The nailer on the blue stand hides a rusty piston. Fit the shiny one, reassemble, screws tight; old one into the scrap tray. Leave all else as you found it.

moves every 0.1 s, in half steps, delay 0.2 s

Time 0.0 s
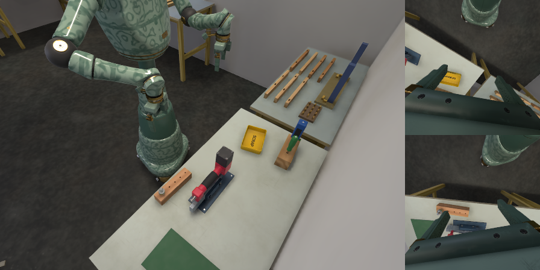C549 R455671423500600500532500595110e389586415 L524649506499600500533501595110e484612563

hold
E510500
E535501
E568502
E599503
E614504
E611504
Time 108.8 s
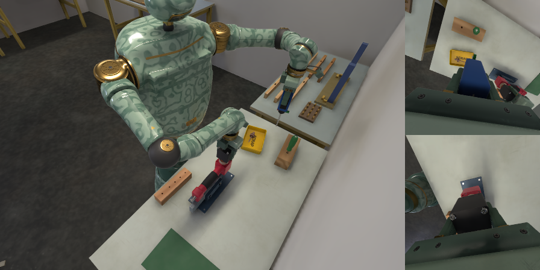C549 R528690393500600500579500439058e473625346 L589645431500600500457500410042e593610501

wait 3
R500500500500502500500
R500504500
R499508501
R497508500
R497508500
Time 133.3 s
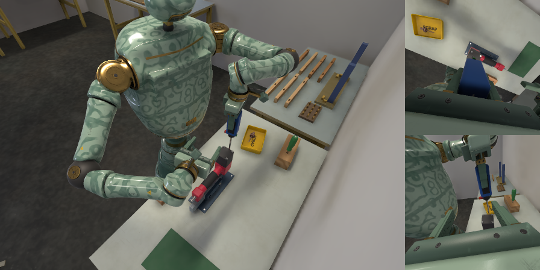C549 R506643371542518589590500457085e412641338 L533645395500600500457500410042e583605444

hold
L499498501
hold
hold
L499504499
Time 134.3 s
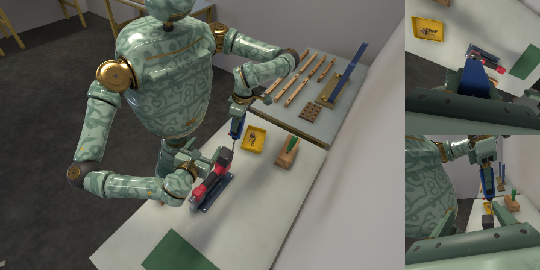C549 R506643371542518589590500457085e412641338 L534648395500600500457500410042e584607445

hold
hold
hold
hold
hold
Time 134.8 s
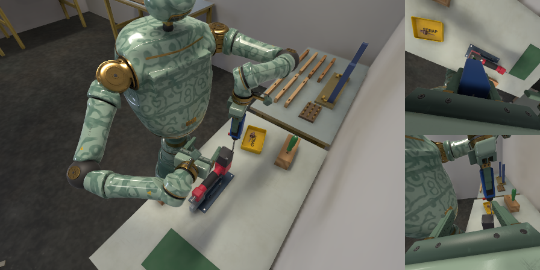C549 R506644371542518589590500457085e412641338 L534648395500600500457500410042e584607445

L501514501
hold
hold
hold
hold
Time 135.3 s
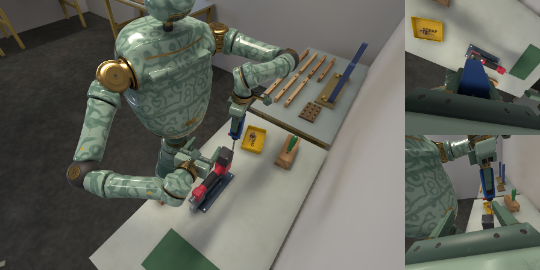C549 R506643371542518589590500457085e412641338 L534648395500600500457500410042e584607445

hold
hold
hold
hold
L500512500
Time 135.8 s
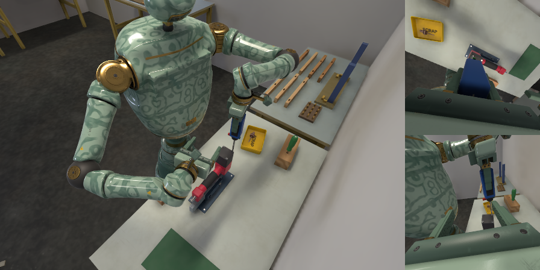C549 R506643371542518589590500457085e412641338 L534648395500600500457500410042e584607445

hold
L500514500
hold
hold
hold
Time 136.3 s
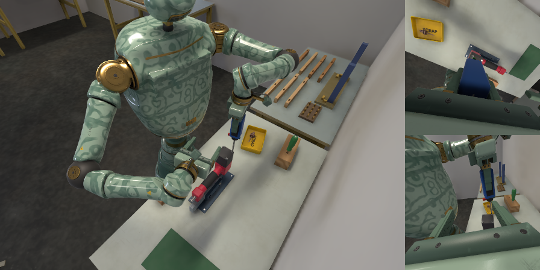C549 R506643371542518589590500457085e412641338 L534649395500600500457500410042e584607445

hold
hold
hold
hold
L500514500
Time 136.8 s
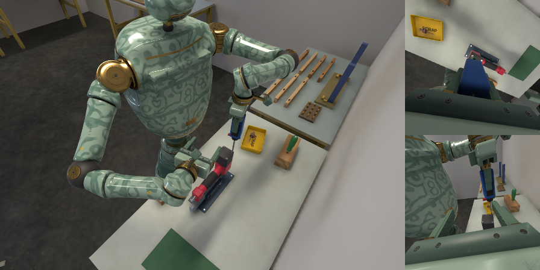C549 R506643371542518589590500457085e412641338 L534649395500600500458500409042e584608445

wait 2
L500496500
L501476501
L506440502
L513404509
L534406525500502497500
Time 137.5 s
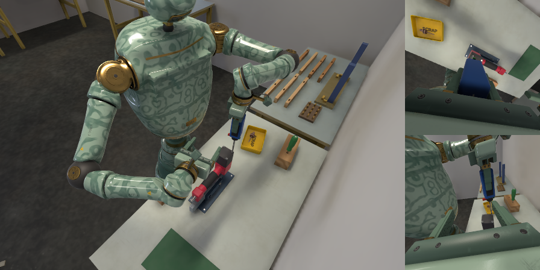C549 R507644370542518589590500457085e412641338 L535648395499600500458500409042e584605446

L560436535501502499500
L586466542500504500500
L596494545500504500500
L598510550500504500500
L593514548501504499500
